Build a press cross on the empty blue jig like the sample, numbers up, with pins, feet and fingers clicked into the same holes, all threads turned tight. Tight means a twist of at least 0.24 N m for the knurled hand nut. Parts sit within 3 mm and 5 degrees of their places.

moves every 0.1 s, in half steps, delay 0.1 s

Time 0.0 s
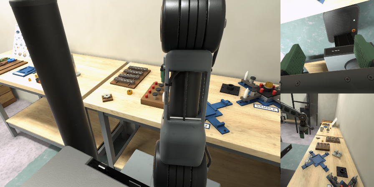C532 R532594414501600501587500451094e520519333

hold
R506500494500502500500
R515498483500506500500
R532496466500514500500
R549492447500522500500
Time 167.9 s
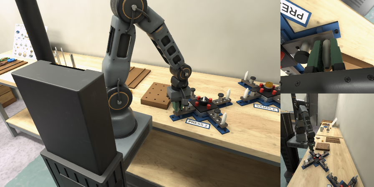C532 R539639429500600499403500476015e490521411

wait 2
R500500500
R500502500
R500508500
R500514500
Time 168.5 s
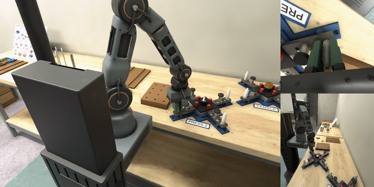C532 R539639429500600499403500476015e491521411

R500516500
R500522500
R500522500
hold
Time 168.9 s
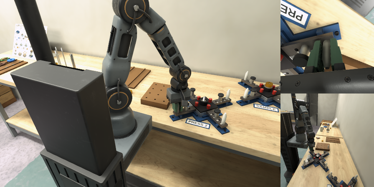C532 R539640429501600499403500476015e492522412

hold
R500512500
R500502500500500502510
R500500500500500502509
hold
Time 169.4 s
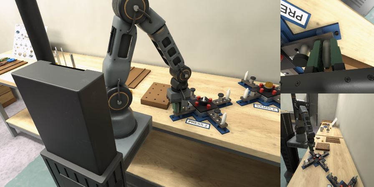C532 R539640429500600499403500476015e491522411

hold
hold
hold
R500498500
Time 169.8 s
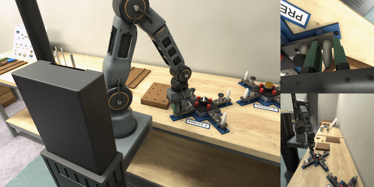C532 R539640429500600499403500476024e491522411

R500486500
R500470500
R500444500
R500424508500500500503
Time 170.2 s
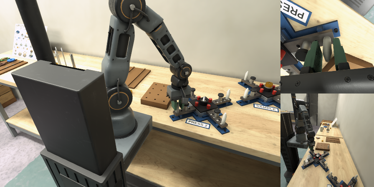C532 R539635429500600499403499476024e489521410

R502426540
R503442578
R504464604
R503482614
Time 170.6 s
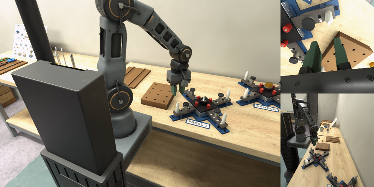C532 R540621441500600499403500476027e480519408

R503496620
R505504622
R505508620502500500500
R503514616
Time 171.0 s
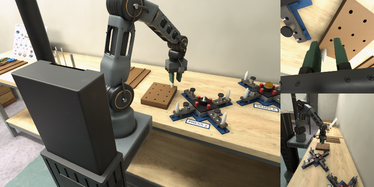C532 R540620463500600498403500476027e487521417

R502522600
R503530578
R501532548
R501528524
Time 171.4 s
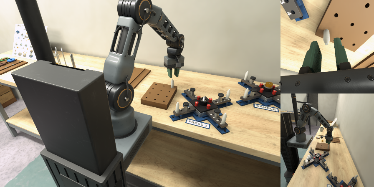C532 R541624486500600499403500476027e494527431

R502516508502500500500
hold
hold
hold
R500514500
